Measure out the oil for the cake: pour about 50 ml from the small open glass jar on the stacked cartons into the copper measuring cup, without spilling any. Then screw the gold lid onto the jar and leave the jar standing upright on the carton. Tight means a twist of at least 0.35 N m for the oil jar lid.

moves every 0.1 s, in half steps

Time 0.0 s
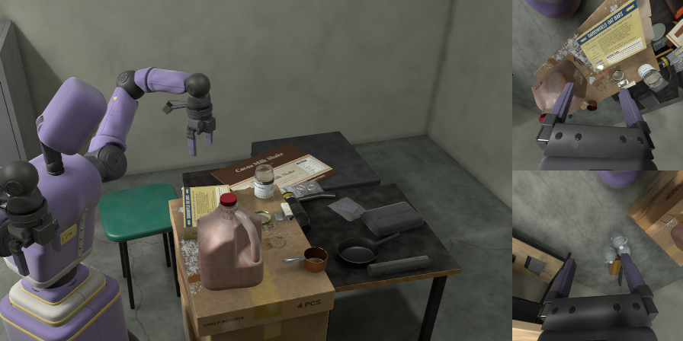C533 R397672444500600500548500588068e342639442 L460684574500600500548500588068e409647597

R498500500 L498498500
R504494504506500497500 L504508502500496500500
R513486511515502492500 L513522505500490500500
R528476521529504485500 L529546507500482500500
R545462529542504475500 L545574509500474498500
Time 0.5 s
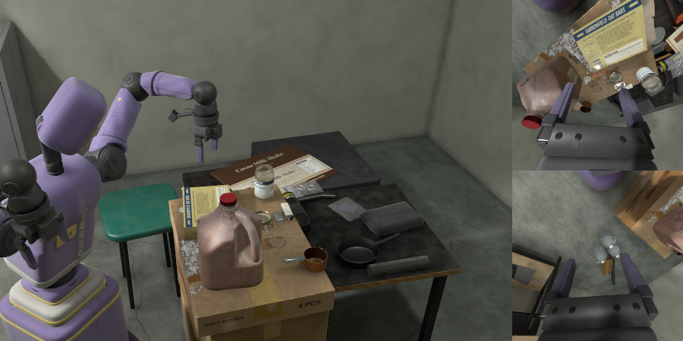C533 R401669446506599512549486586068e344639441 L464690574500600500541500591068e412649597

R558450536553506472500 L556592514500468498500
R563444541561506469500 L564600515500464500500
R565442543563506467500 L568594515500460500500
R567440541565506467500 L568578517500458498500e566538481
R567440541569506466500 L568556519502458498500
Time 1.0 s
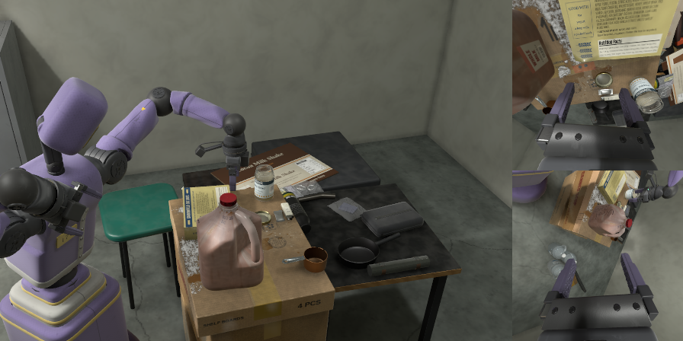C533 R419654457533572561541431559068e351642436 L482715579499600499507501600068e429659596

R567440541571504468500 L568534519502458498500
R564442537567504469500 L568518517500462498500
R558446532563504471500 L564510515500468498500
R545456525552502476500 L549508511500478496500
R530470517536502484500 L533508505500488496500
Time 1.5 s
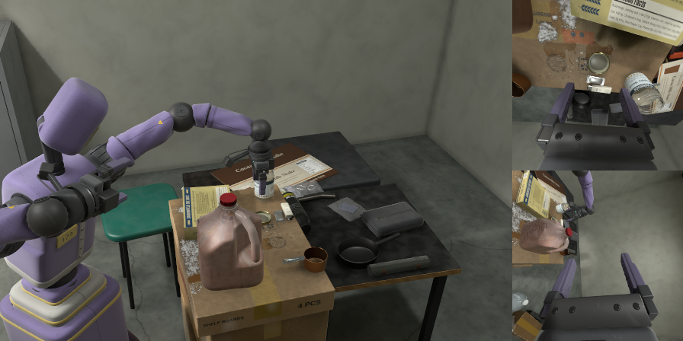C533 R437639468547513587519402504068e359648430 L501722584500600500474500597068e444664584

R513482509521502490500 L516504502
L504500500
R496498500
hold
hold
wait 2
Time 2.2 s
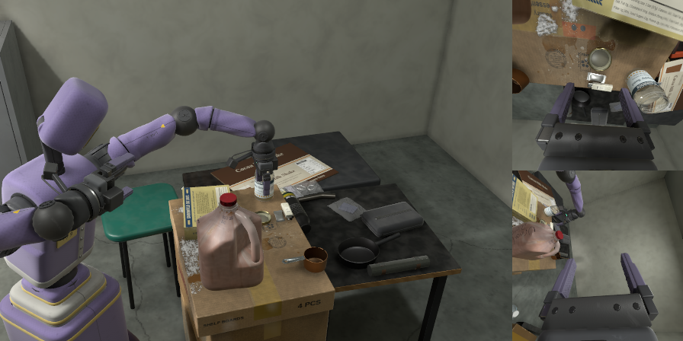C533 R438637468548506587516401498068e361650429 L503723584501600500473500596068e446666581

R494498501 L492496499
L490494499
hold
R496500498
L496498498
hold
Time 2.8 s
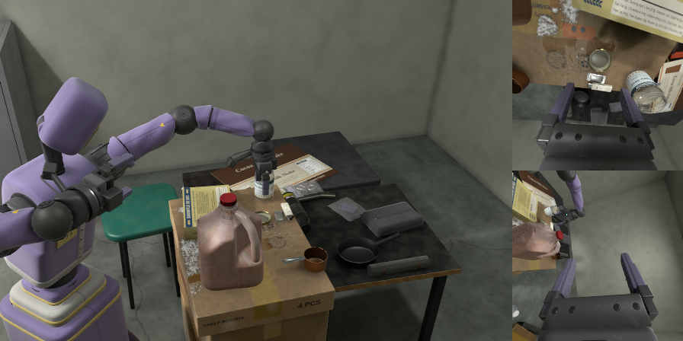C533 R438637468548506587516401498068e360650429 L502722584501600500473500596068e446666582

R498506500e510508499 L496506498e506514495
R500524498e513530493 L496522498e506536501
R500540498502500502500e515550488 L496538498500500502500e507554505
R498544498e513558487 L496544500e507558507
R496544500e511556487 L494542501e503554508
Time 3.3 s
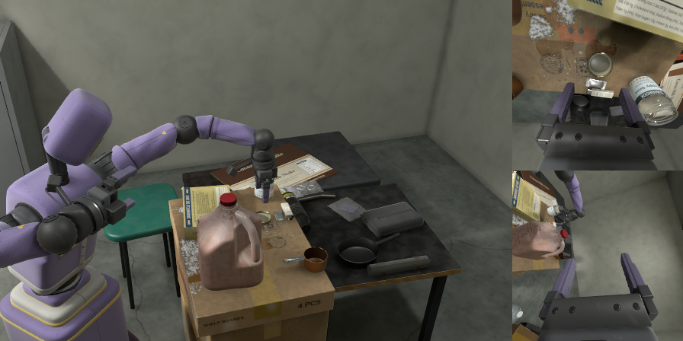C533 R439645468548506587517401497068e361659427 L502731584499600500473500596068e446676584

R494534501e511548491 L494532499e503546506
R492518501500500498500e510532495 L494516499500500498500e502532504
R492504503e508512497 L496502500
hold
hold
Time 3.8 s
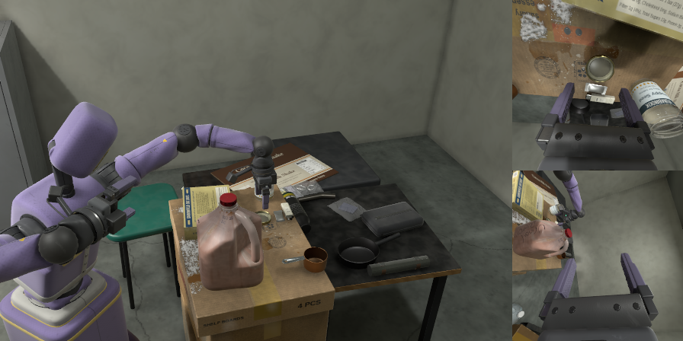C533 R438650469548505587516401497068e361667425 L502735584501600500473500596068e445682586

R498500498
hold
L496504500
L496516502
L496534504
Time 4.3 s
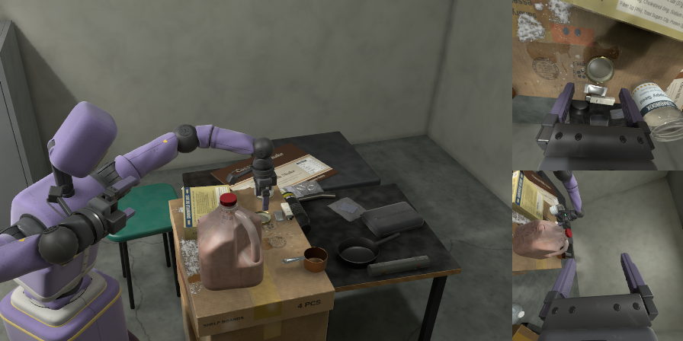C533 R438650468548505587516401497068e362666425 L502737584500600500473500596068e446683586

L496552504
L496558504
L496552502
L498538500
L496522500
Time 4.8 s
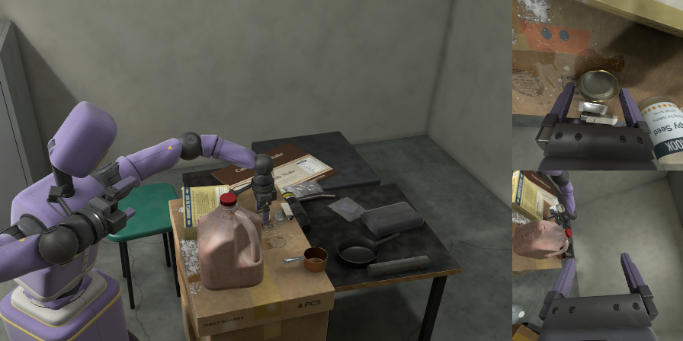C533 R438650468548505587516401497068e362666425 L503752585500600500473500596068e448688585

L496510500
hold
hold
L496496498502500500460
L496496498502500500460
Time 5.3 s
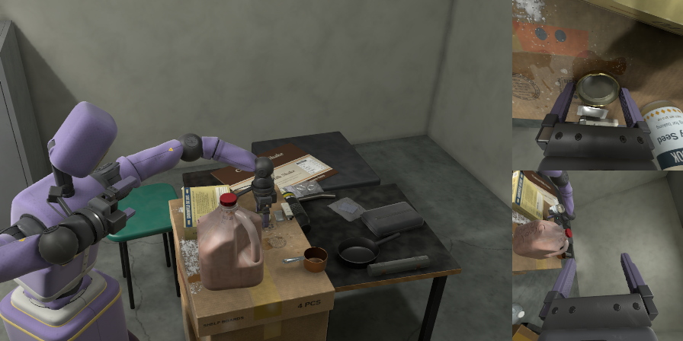C533 R438650468548505587516401497068e361667425 L503754585500600500473500596068e448689584

L496496498500500498460
L494496499500500498460
L494498501500500500490
L496498500500500500490
L496498498500500500490
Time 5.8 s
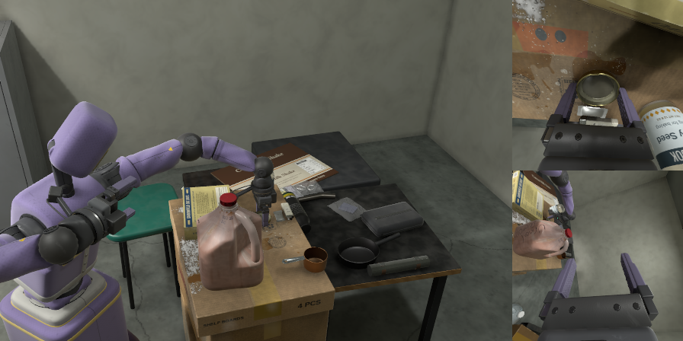C533 R438650468548505587516401497068e362666425 L503753585501600500473500596060e448689585

hold
hold
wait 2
L494486497
L491472493
L484446484496496502500
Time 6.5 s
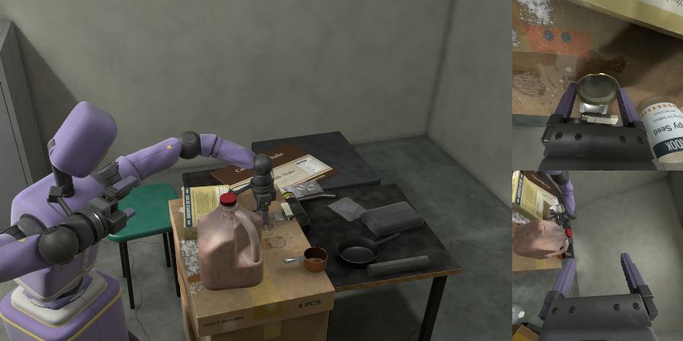C533 R438650468548505587516401497068e362667425 L502749584500600500473500596060e447687586

L475420471492494505500
L465400458483488510500
L456390446476484517500
L451388435472482521500
L448388429470480523500
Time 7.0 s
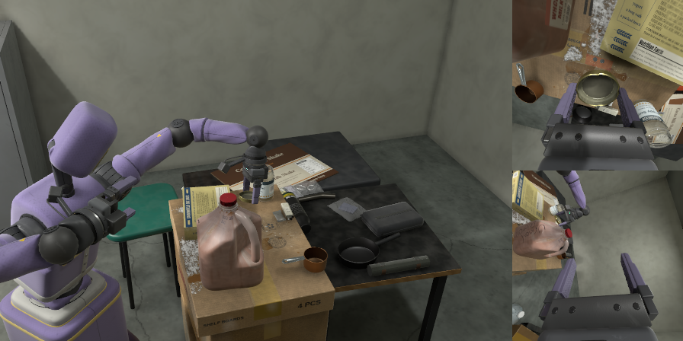C533 R438650468548505587516401497068e362667425 L492721570490597479459515590060e442680589

L446390425471480525500
L445392421473480525500
L445396417473482525500
L443398416473484525500
L442402412475484527500
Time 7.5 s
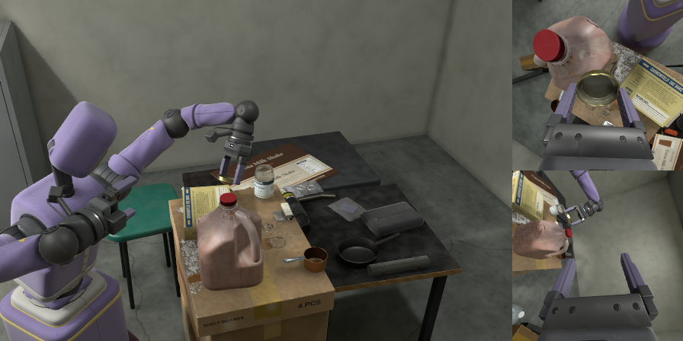C533 R438650468548505587516401497068e362666425 L478693548475585453439524576060e439671587

L442404408475484529500
L443408404473484529500
L441412400473484531500e508486479
L440418396473486533500e524510479
L440424394472486537500e536524476
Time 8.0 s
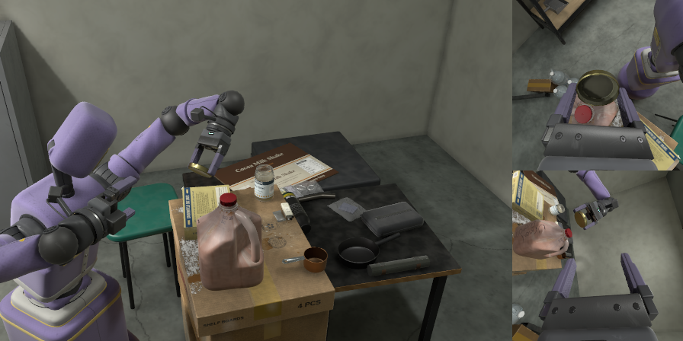C533 R438650468548505587516401497068e362667425 L463669520462562431423520560060e440667582

L440430392470486541500e539530474
L440436390469486544500e541534469
L439442386467488548500e542534461
L444450387466490554500e541536455
L449462399466492554500e537540456
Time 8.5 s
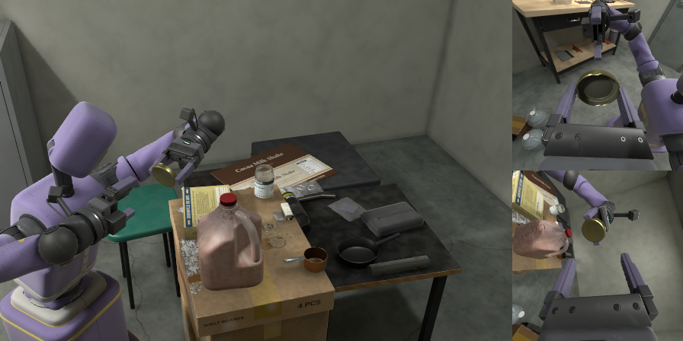C533 R438650468548505587516401497068e362666425 L449655492453525415413502549060e451674574

L456474414469496550500e531540454
L469482439478498539500e526534461
L482490466486498524500e517522470
L490496485493498511500e509516487
L496498496496500504500
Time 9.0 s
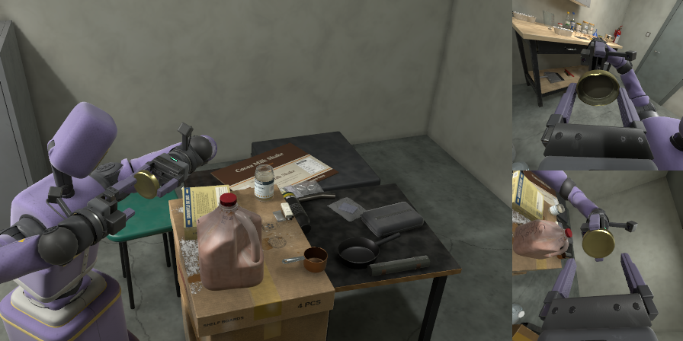C533 R438650468548505587516401497068e362666425 L442651477452495412414485548060e456681566

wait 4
L500500502
hold
hold
L498498502
hold
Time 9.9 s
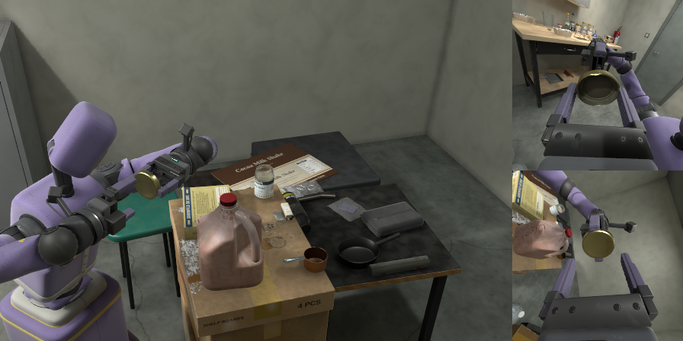C533 R438650468548505587516401497068e361666425 L443651477452495412414485548060e456682566

hold
R501500510498498500500
R508500519
R515498531
R518498538
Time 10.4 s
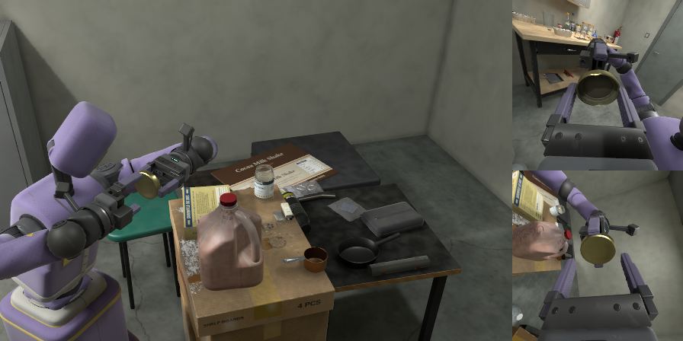C533 R441650473547506588516401498068e364665426 L443651477452495412414485548060e456682566

R518500538
R515500531
R508500521
R503500512
R501500506
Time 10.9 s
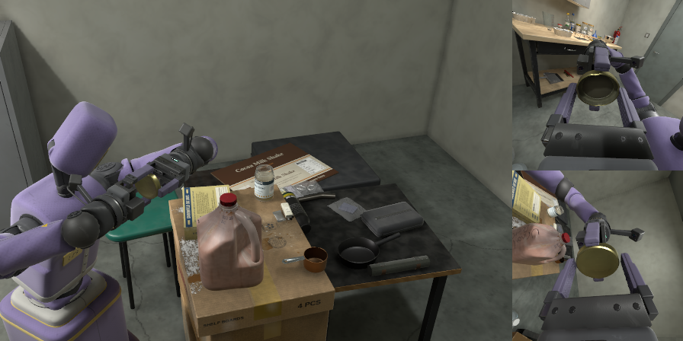C533 R444650479547506588516401498068e368663428 L443651477452495412414485548060e456682566

R498500502
hold
R496498500500500500460
R496498500500500500460
R498500500500500500460
R498500502500500500460
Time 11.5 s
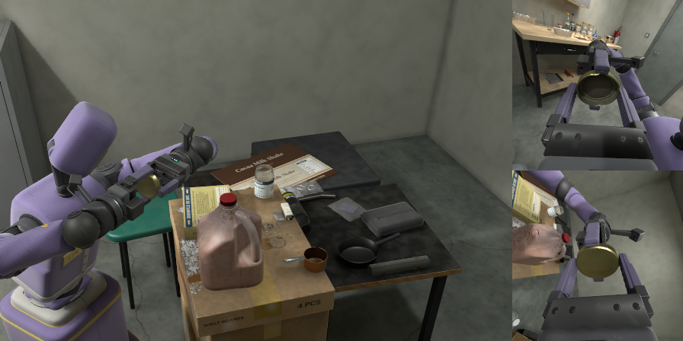C533 R444651479547506588516401498061e368663428 L443651477452495412414484548060e456682566

R498500502500500500490
R498498502500500500490
R498498500500500500490
hold
hold
R498500502
hold
hold
L498498500500500500510
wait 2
